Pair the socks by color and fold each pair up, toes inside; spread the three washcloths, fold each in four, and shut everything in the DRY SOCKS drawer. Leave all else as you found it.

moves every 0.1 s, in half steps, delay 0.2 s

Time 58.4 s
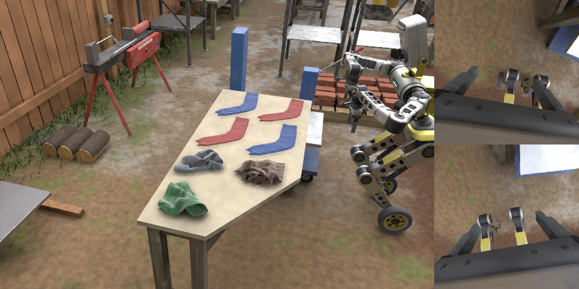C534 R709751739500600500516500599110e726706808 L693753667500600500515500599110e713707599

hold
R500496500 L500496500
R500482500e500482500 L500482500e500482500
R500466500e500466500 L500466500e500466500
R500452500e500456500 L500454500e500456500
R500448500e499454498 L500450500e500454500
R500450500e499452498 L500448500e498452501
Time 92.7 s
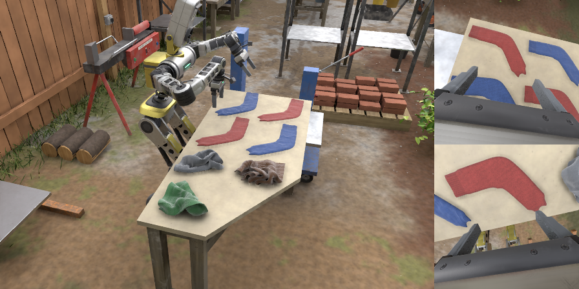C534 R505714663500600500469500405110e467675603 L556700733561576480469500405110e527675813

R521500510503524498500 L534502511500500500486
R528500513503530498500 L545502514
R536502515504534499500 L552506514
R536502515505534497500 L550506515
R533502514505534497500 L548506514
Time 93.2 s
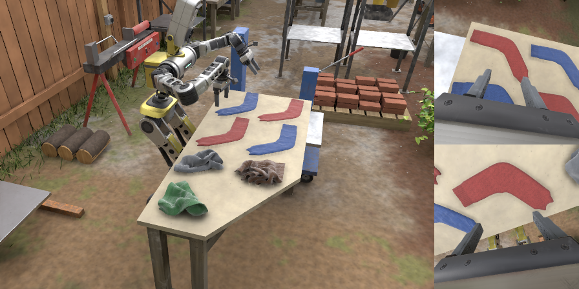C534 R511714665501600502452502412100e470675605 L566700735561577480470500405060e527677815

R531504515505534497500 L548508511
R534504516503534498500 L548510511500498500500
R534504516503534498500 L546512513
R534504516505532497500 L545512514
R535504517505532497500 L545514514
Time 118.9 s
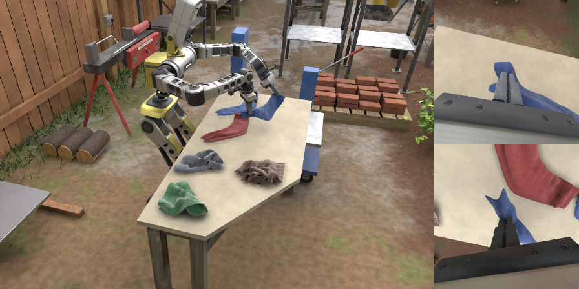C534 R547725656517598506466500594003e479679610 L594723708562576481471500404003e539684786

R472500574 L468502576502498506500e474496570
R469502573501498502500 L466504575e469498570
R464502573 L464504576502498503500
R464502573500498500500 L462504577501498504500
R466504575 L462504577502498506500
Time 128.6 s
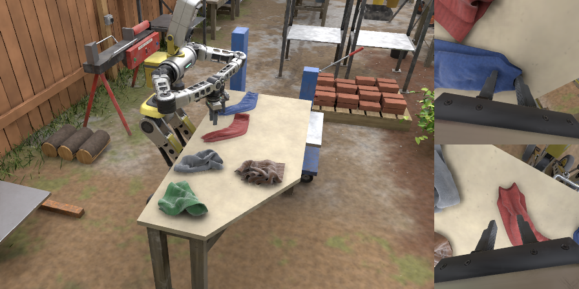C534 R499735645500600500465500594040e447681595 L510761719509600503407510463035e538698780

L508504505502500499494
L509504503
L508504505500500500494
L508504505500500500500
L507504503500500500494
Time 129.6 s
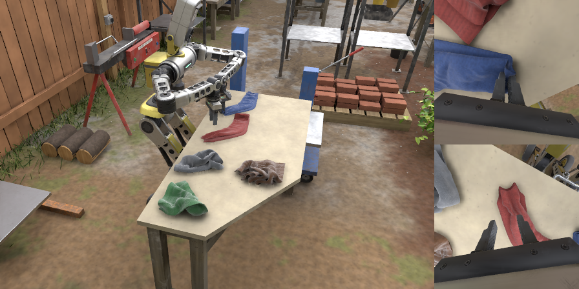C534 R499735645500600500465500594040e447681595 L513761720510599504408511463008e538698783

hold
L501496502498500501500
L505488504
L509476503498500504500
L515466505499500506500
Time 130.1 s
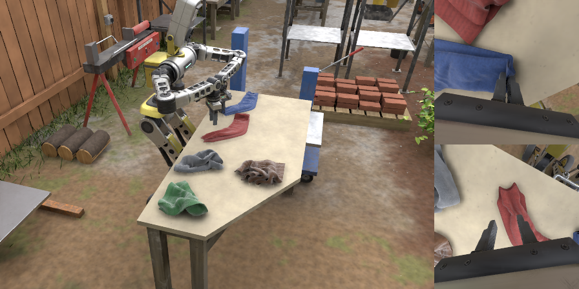C534 R499735645500600500465500594040e447681595 L513760720509600503407510463005e538697783

L519464507499498506500
L522466507499496506500
L523468509497494507500e497476528
L527470511496492505500
L529474512498492504500
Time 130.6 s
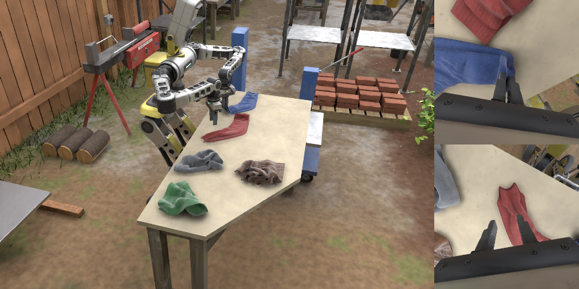C534 R499735645500600500465500594040e447681595 L518752722504600502408505462005e538693789

L531476511499492506500
L531478511495490508500
L529482512495488510500
L529484512493488512500
L532486512493490512500
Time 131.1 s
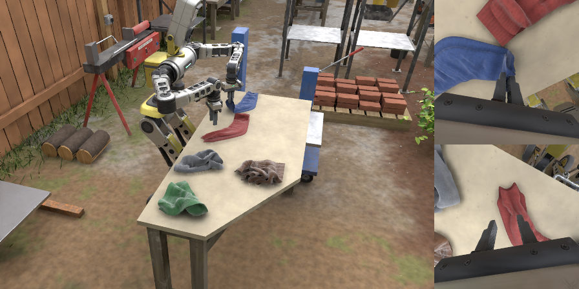C534 R499735645500600500465500594040e447681595 L526745725498600499411498454005e536688796

L533488514493490512500
L533488514493488512500
L528492510494490509500
L522496507495494508500
L509498503498496504500
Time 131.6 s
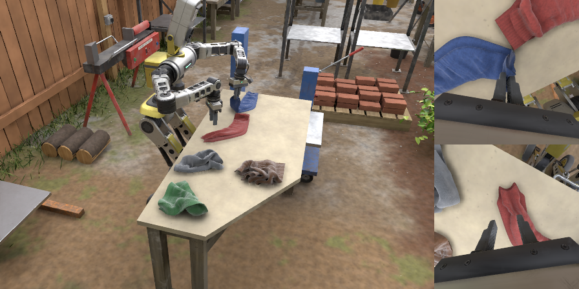C534 R499735645500600500465500594040e447681595 L534741728488599492417485446005e533688804

hold
L500500500
hold
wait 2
L503502505498498504500
L510504512494494506500
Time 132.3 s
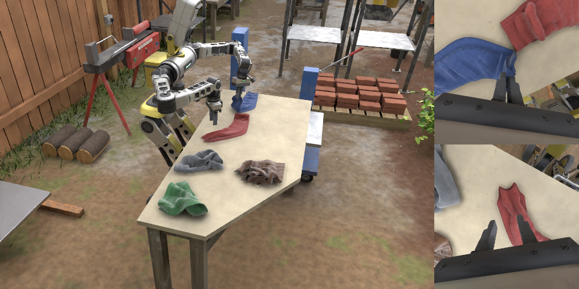C534 R499735645500600500465500594040e447681595 L536741729486599490419483444005e532688806

L516506518494492509500
L521508522492490510500
L523510523492488513500
L521512525489488512500
L520512523489488512500
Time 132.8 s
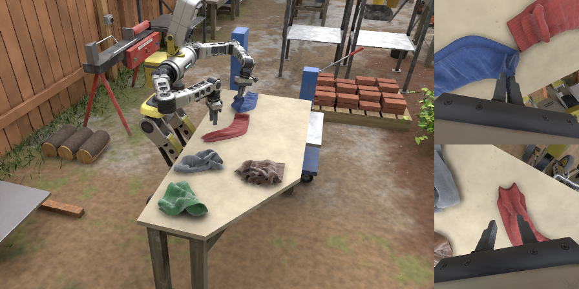C534 R499735645500600500465500594040e447681595 L540742733481597485423475441005e530690810

L521514522490488511500
L521516522490490511500
L519516521490492511500
L519518521489494512500
L519520521489494512500
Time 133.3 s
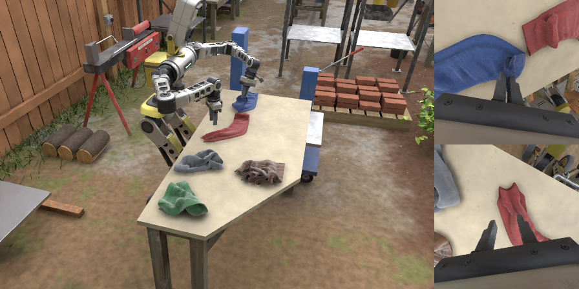C534 R499735645500600500465500594040e447681595 L545746739472592473433461436005e525692817

L518524520489494509500
L516524518489494509500
L515526516489496509500
L514528515491498508500
L509524511494500506500e502504496
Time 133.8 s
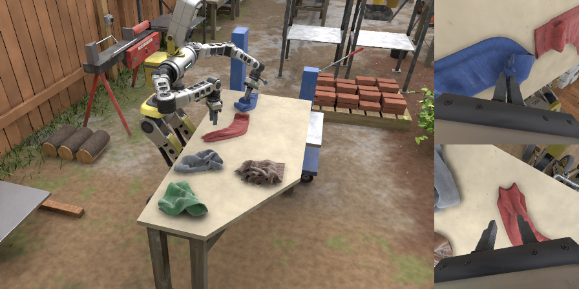C534 R499735645500600500465500594040e447681595 L550751744465586462441449437005e523696820

L506518506498500504500
L504508502498500501500
hold
hold
hold
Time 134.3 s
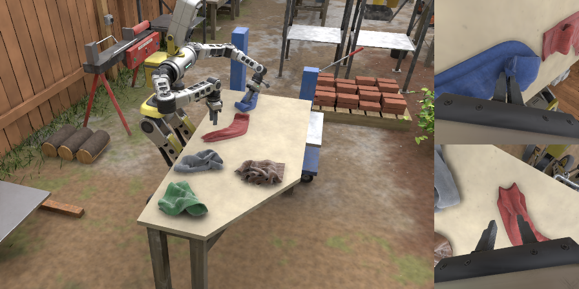C534 R499735645500600500465500594040e447681595 L552757747461582458444443440005e523698819

L500500500500500500525
hold
hold
hold
hold
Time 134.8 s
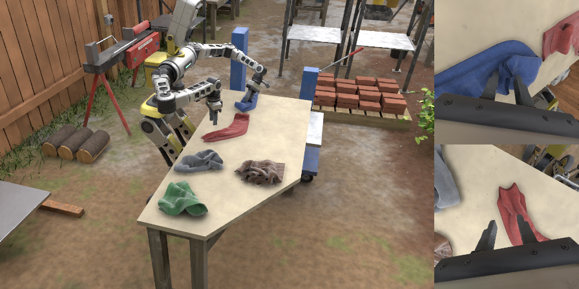C534 R499735645500600500465500594040e447681595 L552757747461582458444443440030e523698819

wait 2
L507490507
L517480515
L522470526502498499500
L520466535506494498500
L517464541514488493500
L512468544520484490500
L512472547521482489500
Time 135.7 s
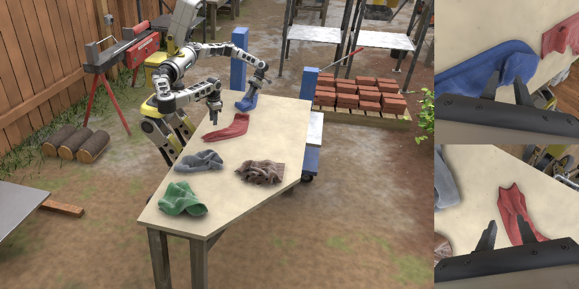C534 R499735645500600500465500594040e447681595 L556751752463583458445444438030e522695820

L511474550523482487500
L509476554523482487500
L509478554522482490500
L507486548519486492500
L506490534513490494500
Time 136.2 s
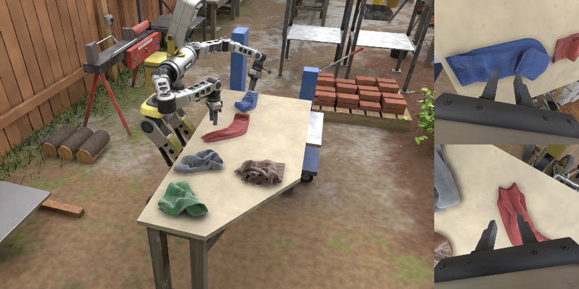C534 R499735645500600500465500594040e447681595 L560743765478593471452464420030e516689827

L502496518
L501498504502498499500
hold
hold
L503512512503496498510
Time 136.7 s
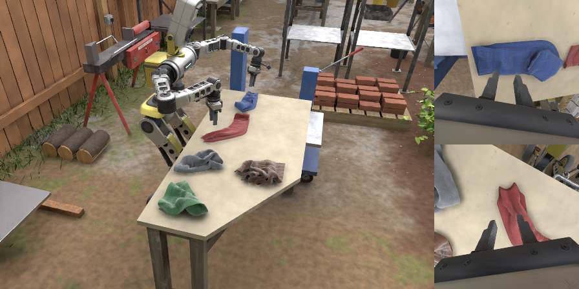C534 R499735645500600500465500594040e447681595 L561741773484597479458474413030e513688830

L508524526507488496500
L509538539510482493500
L512544544512476490500
L511544538512474490500
L508542526513476491500
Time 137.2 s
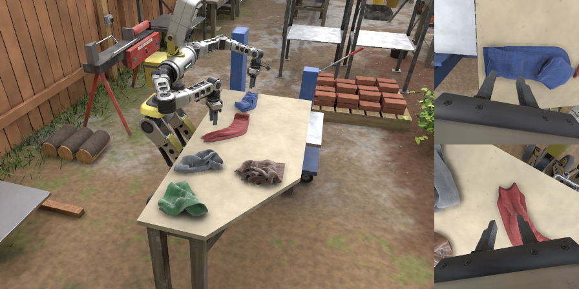C534 R499735645500600500465500594040e447681595 L562747779490598483466481408040e511688832

L504540514508484495500
L501536504
L500530500
L499524498
L500518500
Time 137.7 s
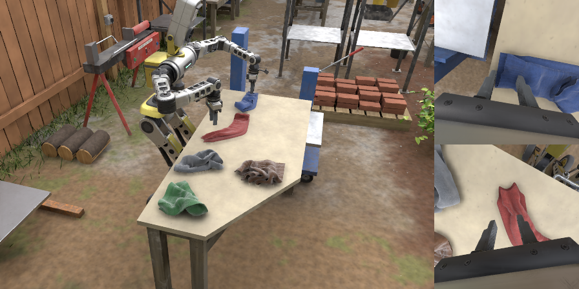C534 R499735645500600500465500594040e447681595 L564757784498599489479489403040e509690833

L500514500
L500510500
L500508500
hold
hold
L499508498500500500494e505496497
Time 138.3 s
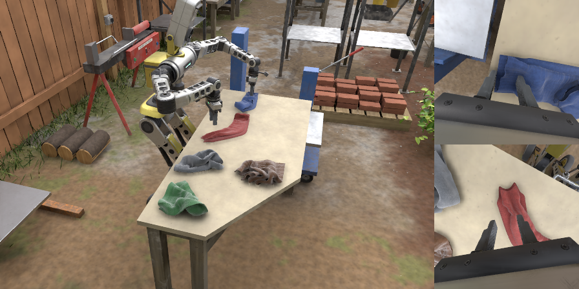C534 R499735645500600500465500594040e447681595 L564761784498599489479489403040e509691833

L498508494
L497508492498500501494
L497506492
L496506491499502503494
L496506491
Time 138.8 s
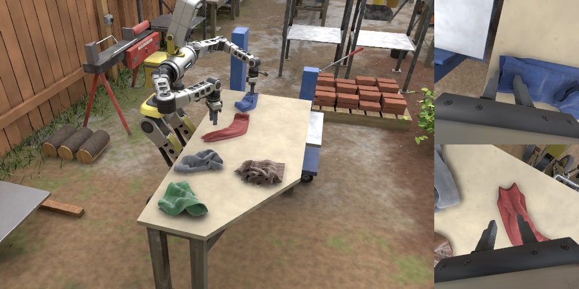C534 R499735645500600500465500594040e447681595 L564761783498599490479490403028e510690833

L496506491500500500494
L496506491
L496506493500500500494
L497506495
L497506495499500503496
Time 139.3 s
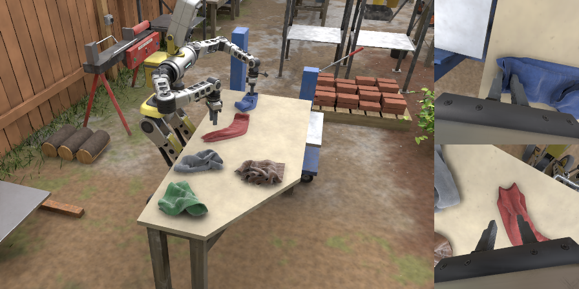C534 R499735645500600500465500594040e447681595 L563761781499599490479490403012e511690832

hold
L498506497500502500497
L499506498500502500500
hold
hold
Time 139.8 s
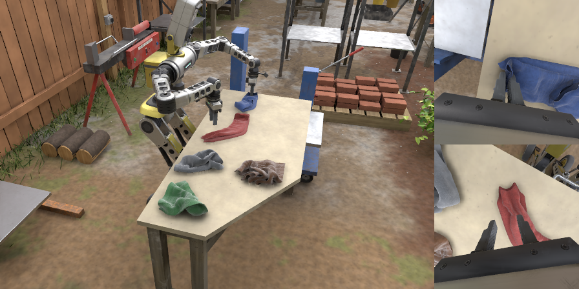C534 R499735645500600500465500594040e447681595 L563761780498599490478490403006e511690832

L498498497503500501500
L496488493
L497476488504500499500
L497466485508500497500
L495464482508502497500
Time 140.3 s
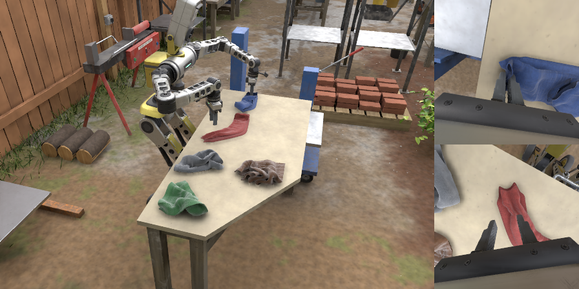C534 R499735645500600500465500594040e447681595 L563759779498600491478491403006e511690832

L494466480509502499500
L493468478509502499500
L494470476508502497500
L491472472508504497497
L492474469509504499500
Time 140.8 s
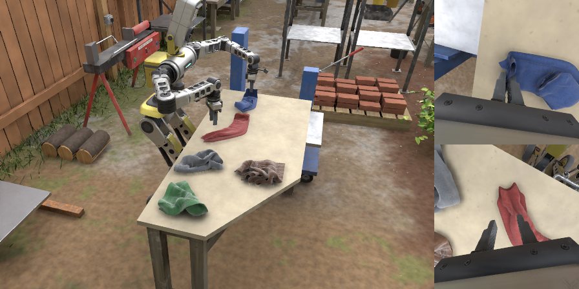C534 R499735645500600500465500594040e447681595 L561750774500600499477499403006e514689830

L490478471511504498504
L490480471512504497500
L489482469512504497500e526490474
L491482468512504497500
L491484468512504497500
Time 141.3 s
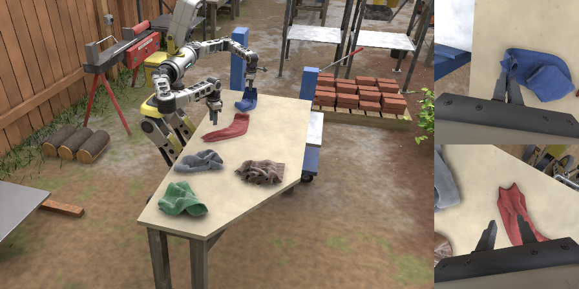C534 R499735645500600500465500594040e447681595 L559744766503600508474509404006e520688824

L488486467512504497500
L487492465514504496500
L487496465514504496500
L488502467514504496500
L488506467516504495500
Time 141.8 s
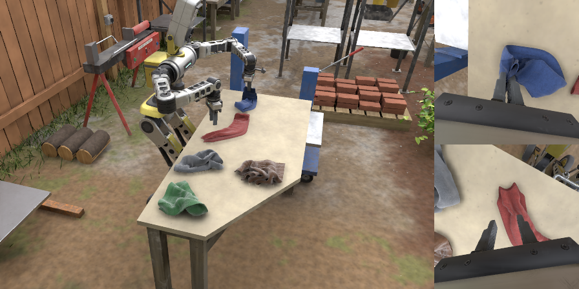C534 R499735645500600500465500594040e447681595 L556740757507598520471521407006e527686815

L485508467516504495500
L485510467516506495500e525486448
L486512468516506495500e523480444
L487512470516504495500e522480442
Re501498502 L487516470516504495500e520478439
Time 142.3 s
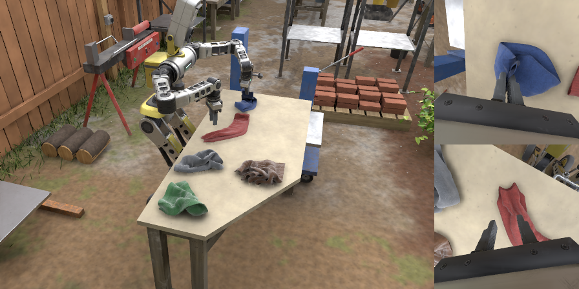C534 R499735645500600500465500594040e447681595 L552742748513593533468536412006e534686803

L487520470516504495500e517480434
L489520472516504495500e513484436
L488522474516504495500e510484439
L489526476513502494500e507488441
L490526478511502495500e504500445
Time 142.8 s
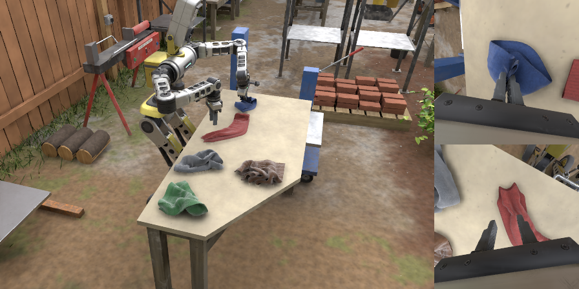C534 R499735645500600500465500594040e447681595 L549747740519587546468550420006e539681786

L492524484508500497500e503508460
L495520492504500499500e501510476
L499512496502500499500e501508490
hold
hold
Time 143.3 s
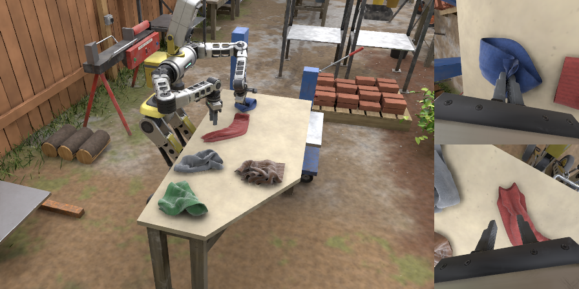C534 R499735645500600500465500594040e447681595 L547753736522582553469557424006e540680774

hold
L500500500500500500524
hold
hold
hold
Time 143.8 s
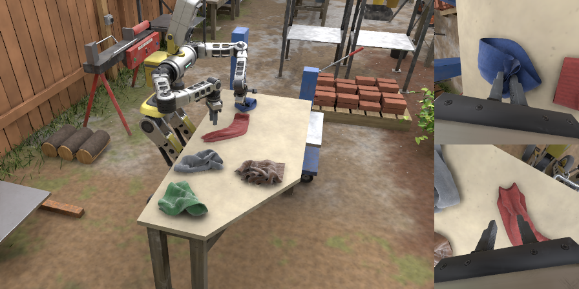C534 R499735645500600500465500594040e447680595 L547753736522582553469557424028e540681773

hold
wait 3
R500502500500492500506 L497494495
R498504501500484500500 L495488492e499482491
R497506502500476500500 L493480486e497470478
R496508501500470500500 L491476482e497472481
